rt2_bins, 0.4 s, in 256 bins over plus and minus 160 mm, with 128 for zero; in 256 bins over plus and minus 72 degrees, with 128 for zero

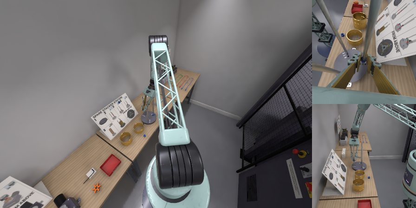R 579 -463 125, 3 63 -77, 100 -6 -1, 22. Camera 25 141 987, 39 -60 -70, -84 -54 0

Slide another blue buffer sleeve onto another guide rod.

0 128 128 86 128 128 128 240
